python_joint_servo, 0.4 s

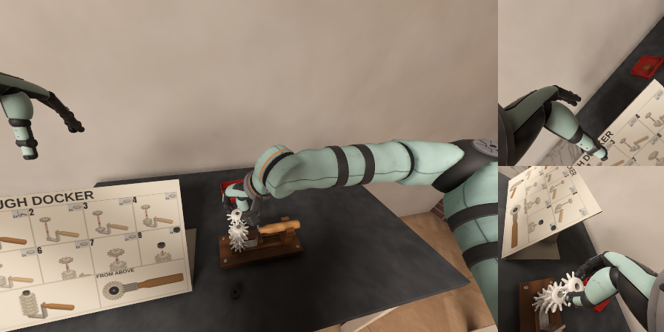R joints 103 59 -78 121 91 -68 71, 465 -30 185, 0 0 -100, 74 67 0, 28, tips 13 18 105, 19 58 105, 6 61 106. L joints 108 87 -55 108 129 -113 85, 489 275 397, 0 0 -100, -100 0 0, 81, tips 13 10 103, 18 -89 104, 3 -90 105. Torso joints 195. Base. Camera 185 -13 531, 81 -13 -58, -14 -99 3
right.servo_j([1.794, 1.022, -1.361, 2.120, 1.584, -1.191, 1.238])
right.gripper.move(0.028)
right.move_thumb(0.013, 0.018, 0.105)
right.move_index(0.019, 0.058, 0.105)
right.move_middle(0.006, 0.061, 0.106)
left.servo_j([1.888, 1.520, -0.954, 1.879, 2.243, -1.968, 1.480])
left.gripper.move(0.081)
left.move_thumb(0.013, 0.010, 0.103)
left.move_index(0.018, -0.089, 0.104)
left.move_middle(0.003, -0.090, 0.105)
torso.move(0.195)
base.move(0.000, 0.000, 0.000)

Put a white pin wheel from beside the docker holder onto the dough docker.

right.servo_j([1.757, 1.011, -1.375, 2.126, 1.523, -1.180, 1.262])
right.gripper.move(0.014)
right.move_thumb(0.014, 0.041, 0.098)
right.move_index(0.019, 0.046, 0.102)
right.move_middle(0.005, 0.047, 0.101)
